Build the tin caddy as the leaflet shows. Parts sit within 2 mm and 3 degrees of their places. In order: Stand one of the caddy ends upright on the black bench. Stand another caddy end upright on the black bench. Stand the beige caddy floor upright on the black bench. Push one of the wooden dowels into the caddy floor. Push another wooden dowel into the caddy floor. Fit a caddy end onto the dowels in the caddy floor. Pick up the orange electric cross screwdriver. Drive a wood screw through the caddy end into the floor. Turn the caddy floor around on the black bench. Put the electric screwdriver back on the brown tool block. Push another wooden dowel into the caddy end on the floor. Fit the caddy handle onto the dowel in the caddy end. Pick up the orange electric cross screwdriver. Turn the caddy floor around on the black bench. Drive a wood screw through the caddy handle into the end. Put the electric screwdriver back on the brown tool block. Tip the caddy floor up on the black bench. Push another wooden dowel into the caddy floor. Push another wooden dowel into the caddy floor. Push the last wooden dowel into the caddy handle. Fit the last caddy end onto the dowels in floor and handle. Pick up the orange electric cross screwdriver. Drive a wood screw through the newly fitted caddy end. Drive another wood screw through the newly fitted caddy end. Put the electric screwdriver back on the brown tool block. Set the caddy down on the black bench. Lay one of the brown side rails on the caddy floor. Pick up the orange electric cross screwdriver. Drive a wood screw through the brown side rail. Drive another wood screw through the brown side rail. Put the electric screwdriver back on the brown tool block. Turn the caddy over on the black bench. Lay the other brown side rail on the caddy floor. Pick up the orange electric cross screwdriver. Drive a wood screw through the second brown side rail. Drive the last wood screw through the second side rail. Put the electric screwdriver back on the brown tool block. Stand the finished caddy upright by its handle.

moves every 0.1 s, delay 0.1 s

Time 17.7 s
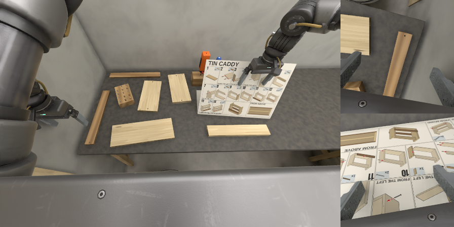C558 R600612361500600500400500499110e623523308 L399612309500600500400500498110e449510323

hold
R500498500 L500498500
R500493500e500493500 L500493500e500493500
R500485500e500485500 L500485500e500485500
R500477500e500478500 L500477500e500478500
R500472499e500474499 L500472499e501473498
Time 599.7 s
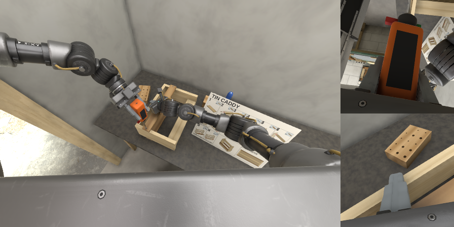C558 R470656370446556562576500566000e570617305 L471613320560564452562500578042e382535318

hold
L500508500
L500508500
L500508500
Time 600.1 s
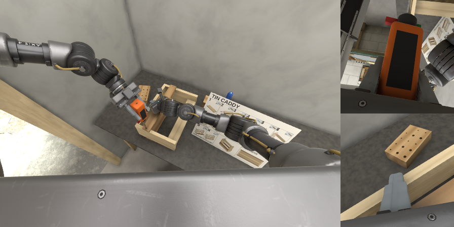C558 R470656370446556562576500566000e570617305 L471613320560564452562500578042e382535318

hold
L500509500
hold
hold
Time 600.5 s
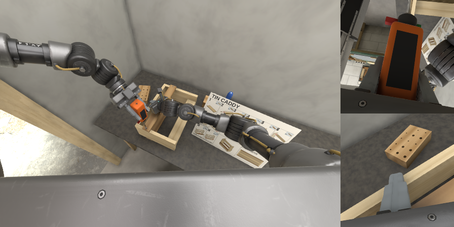C558 R470656370446556562576500566000e570617305 L471613320560564452562500578042e382535318

L500509500
hold
hold
L500509500
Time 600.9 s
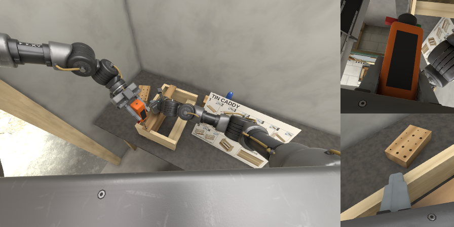C558 R470656370446556562576500566000e570617305 L471613320560564452562500578042e382535318

hold
L500509500
hold
L500509500
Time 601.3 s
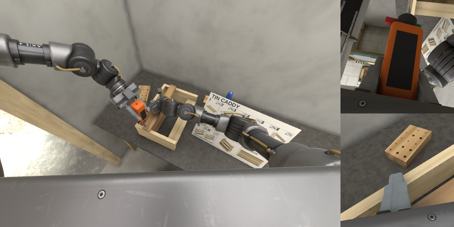C558 R470656370446556562576500566000e570617305 L471614320560564452562500579042e382535318

L500509500
L500510500
hold
hold
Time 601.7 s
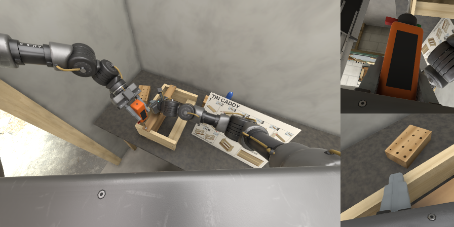C558 R470656370446556562576500566000e570617305 L471614320560564452562500579042e382536318

L500510500
hold
L500510500
hold
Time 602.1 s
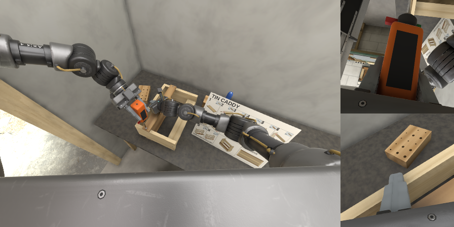C558 R470656370446556562576500566000e570617305 L471614320560564452562500579042e382536318

L500510500
hold
L500510500
L500510500
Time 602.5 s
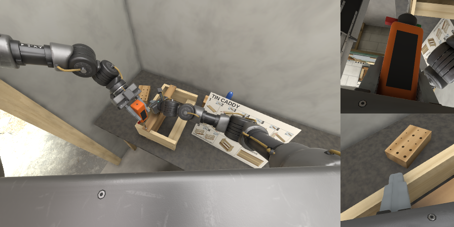C558 R470656370446556562576500566000e570617305 L471614320560564452562500579042e382536318

L500510500
L500511500
hold
hold
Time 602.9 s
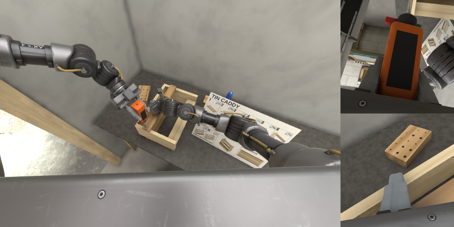C558 R470656370446556562576500566000e570617305 L471615320560564452562500579042e382536318

hold
hold
hold
hold
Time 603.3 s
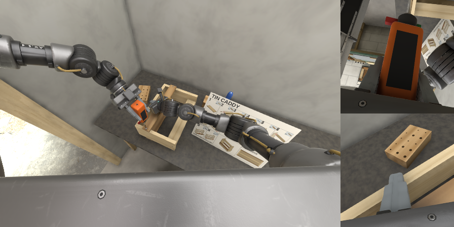C558 R470656370446556562576500566000e570617305 L471615320561564452562500579042e382536318

hold
L500510500
hold
hold
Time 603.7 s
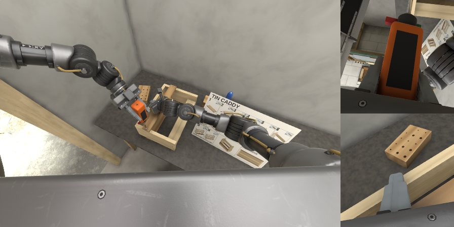C558 R470656370446556562576500566000e570617305 L471615320561564452562501579042e382536318

L500510500
hold
L500511500
hold
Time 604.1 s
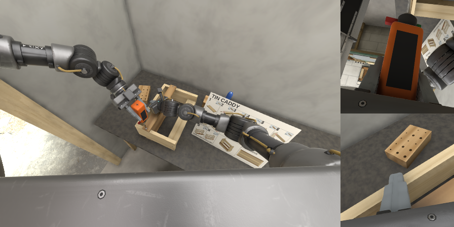C558 R470656370446556562576500566000e570617305 L471615320561564452562501579042e382537319

hold
hold
L500511500
hold
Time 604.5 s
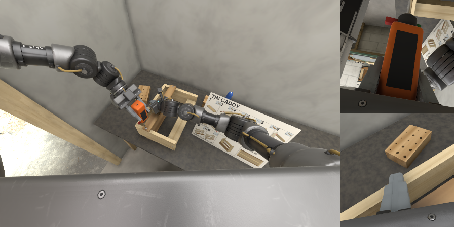C558 R470656370446556562576500566000e570617305 L471615320561564452562501579042e382537319

L500511500
hold
L500512500
hold
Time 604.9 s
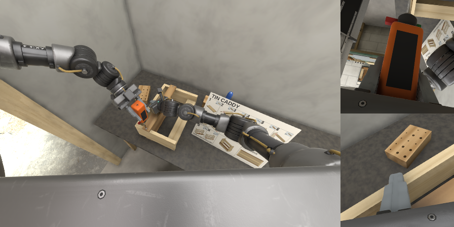C558 R470656370446556562576500566000e570617305 L471616320561564452561501579042e383537319

hold
hold
L499512500
hold
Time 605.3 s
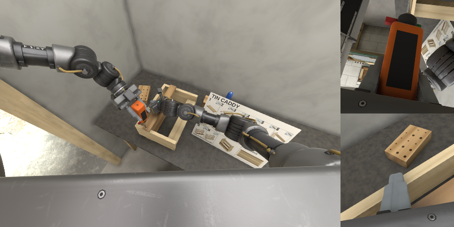C558 R470656370446556562576500566000e570617305 L471616320561564452561501579042e382537319

L500512500
hold
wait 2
L500513500
hold
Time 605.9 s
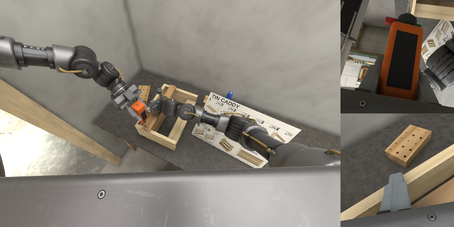C558 R470656370446556562576500566000e570617305 L471616320561564452561501579042e382537319

hold
L499507499
L499501500
L500491501e503490500
L500478505
L500463517
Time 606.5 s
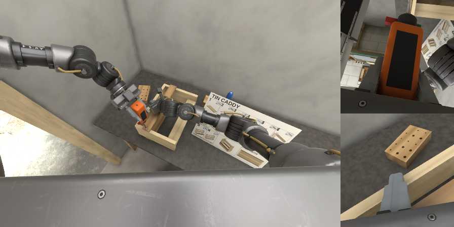C558 R470655370446556562576500566000e571617304 L471614319560563451563501578042e383534317

R503503499 L499455529
R503502499 L498451540
R504501499 L497451544
R504499499 L498458539
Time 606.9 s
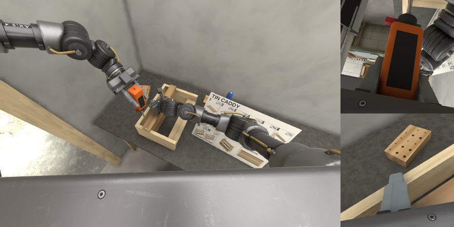C558 R471655370446557562576500566000e571617304 L471596332560563451563500578042e387524317

R504497498 L499469528
R504493498 L500484514
R503488498
R503478498 L499499500
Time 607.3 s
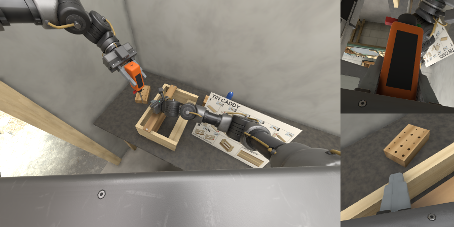C558 R472654369446557562576500566000e573617304 L470585341560563451563500578042e390519318

R503468497e505495504 L499500500
R511458493
R520453486
R534455478
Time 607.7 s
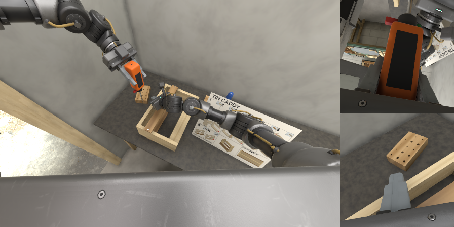C558 R476640366446557562576500565000e578614305 L470585341560563451563500578042e391519318

R542464472
R541478473
R532489479
R518497488
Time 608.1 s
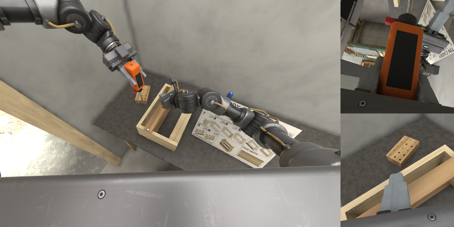C558 R490627356446557562576500565000e591612303 L470585341560563451563500578042e390519318

hold
hold
R499501499
hold
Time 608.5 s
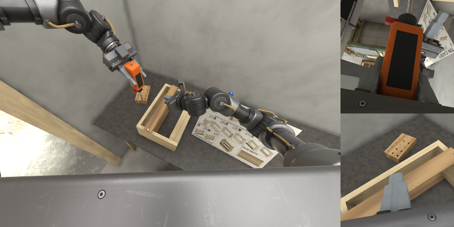C558 R493627354446557562576500565000e593612303 L470585341560563451563500578042e391519318

hold
hold
B500500497
B500500487
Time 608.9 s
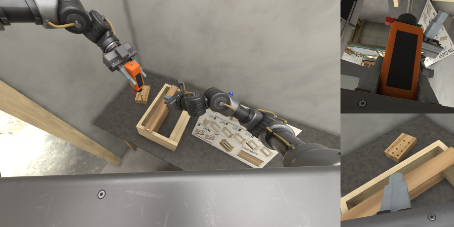C558 R493627354446557562576500566000e593612303 L470585341560563451563500578042e391519318

B500500472
R502500500 L503499500 B500500457
R504500500 B500500446
B500500437
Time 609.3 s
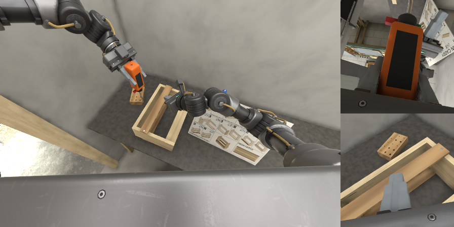C558 R494627354446557562576500565000e595612300 L471585341560563451563500578042e394519320

B500500431
R500500499500501500500 B500500428
L500499499 B500500429
B500500432
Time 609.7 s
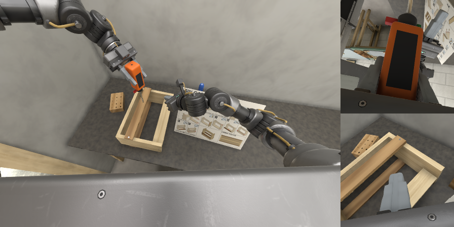C558 R494627354447557562576500565000e595612300 L471585341560563451563500578042e394519321

B500500439
B500500447
B500500459
L498499499 B500500472
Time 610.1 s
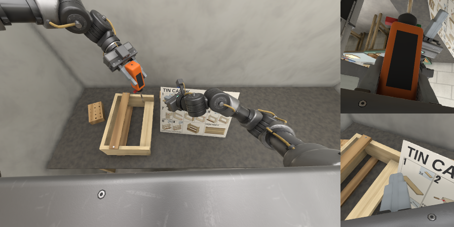C558 R494627354447557562576500565000e593612301 L471585341560563451563501578042e392519319

R498499499 L497499499 B500500486
R497499500500499500500
hold
R499500500
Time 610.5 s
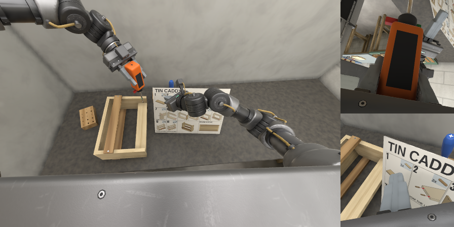C558 R493627354446557562576500565000e592612303 L470585341560563451563500578042e390519318

hold
hold
L504494512500495500500
L508488527500488500500
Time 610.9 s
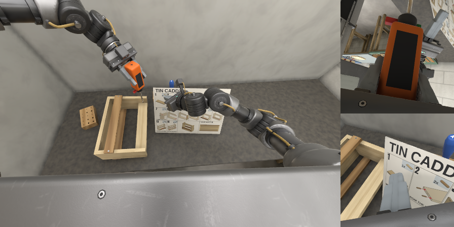C558 R493627354446557562576500566000e592612303 L470585341560563452562500578042e390520318

L514481545500480500500
L518481557500475500500
L519495560501473500500
L517516556501475501500
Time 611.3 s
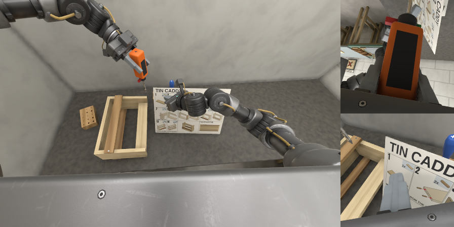C558 R493627354446557562576500565000e593612303 L477579360571563470539501592042e394523321

L514536550500478500500
L512549546500479500500
L511556543500480500500
L511557541501481500500e518539510
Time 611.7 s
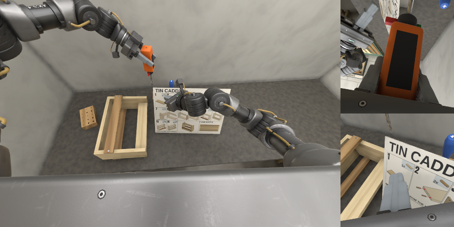C558 R493627354446557562576500565000e593612303 L483594379577564492510501600042e399538326

L511557540501482501500
L511556538501483501500
L509553531500485500500
L505547522500489500500
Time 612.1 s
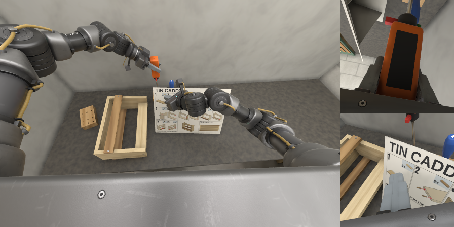C558 R493627354446557562576500565000e592612303 L487616395576564510486501599042e409554329

L502536512
L501523504
L500511500
L500503499
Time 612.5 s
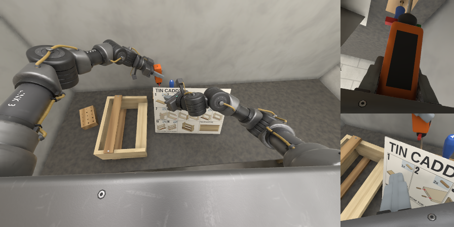C558 R493627354446557562576500565000e593612303 L488629399575564515479501598042e414561329

hold
hold
hold
L500501499
L500504499
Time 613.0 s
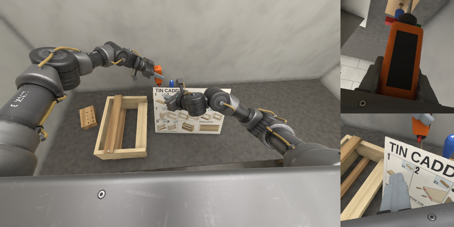C558 R493627354446557562576500566000e592612303 L488630399575564516479501598042e414562330

L500509500
L499512500
L499514500
L499515500
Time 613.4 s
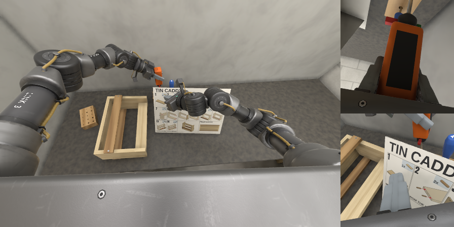C558 R493627354446557562576500565000e592612303 L488634400575564516479501598042e416565329

L500513499
L500508499
L500503499
hold
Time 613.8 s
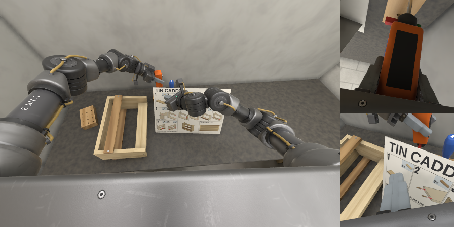C558 R493627354446557562576500566000e592612303 L488639400575564516479500598042e418568329

hold
hold
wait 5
L500505499
L500512499
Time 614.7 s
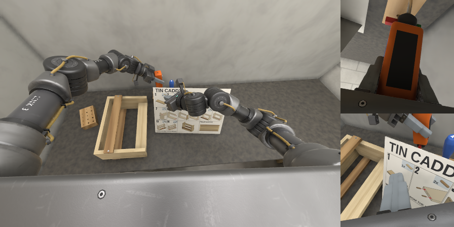C558 R493627354446557562576500566000e592612303 L488639399575564516479500598042e418568329

L500520498
L499523499
L500520499
L500512499
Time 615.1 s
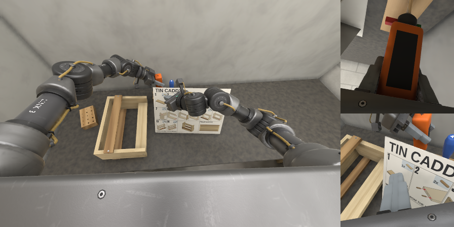C558 R493627354446557562576500565000e592612303 L488647399575564516479500598042e423575328

L500505499
hold
hold
hold
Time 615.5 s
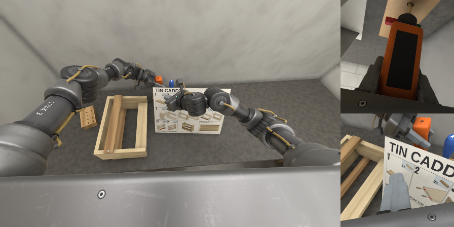C558 R493627354446557562576500566000e592612303 L488649400575564516479500598042e424576328

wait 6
L500501499500500500524
hold
hold
L500499500
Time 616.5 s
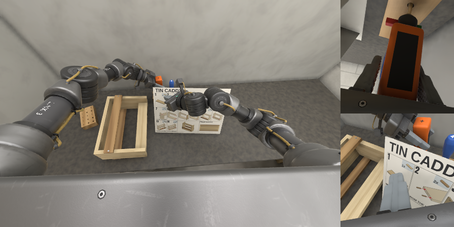C558 R493627354446557562576500566000e592612303 L488650399575564516479500598064e424576328

hold
hold
L495496499
L487488497
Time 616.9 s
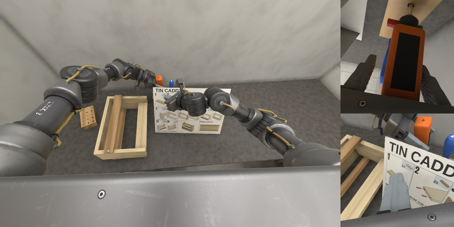C558 R493627354446557562576500566000e592612303 L488649399575564516479500598066e423576328

L474477494
L461466492
L455463484500500500520
L459464474
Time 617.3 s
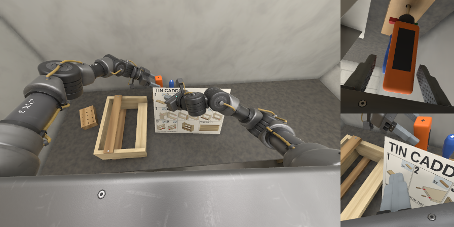C558 R493627354446557562576500566000e592612303 L476639397575564517479500598066e403566326

L468472461
L476479449
L483485441
L487490435499501500500e452490467
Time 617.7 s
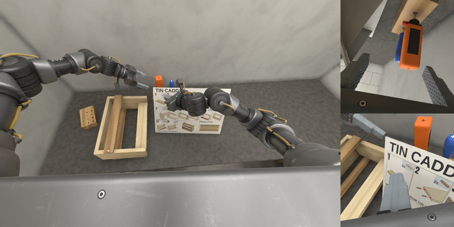C558 R493627354446557562576500566000e592612303 L464629381575564517479499598086e379559315

L490496434501506502500
L493503435503513506500
L496510437506521511500
L499514443508527514500
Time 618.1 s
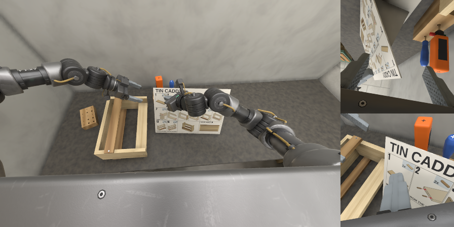C558 R493627354446557562576500566000e593612303 L460628355573568511489495599086e367556306

L501518446509532516500e509483509
L502520448510534517500e517482517
L502522450510534518500
L501525452510534518500
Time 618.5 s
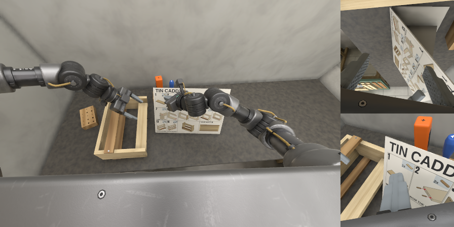C558 R493627354446557562576500566000e593612303 L459635334557582494533484593086e372549311

L501529460510533518500
L500534471510533517500
L498536490510533517500
L496536512510533518500e559501529
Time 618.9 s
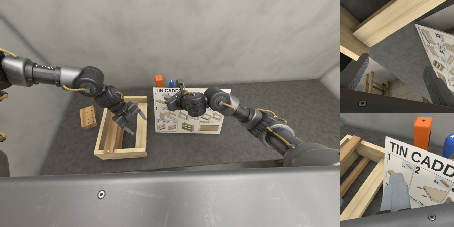C558 R493627354446557562576500565000e592612303 L459647319531594486575485565086e388550322

L495532530511533518500e558505525
L494527541511533518500e556509520
L493521541510529515500e544511513
L494515533508522512500e532510508
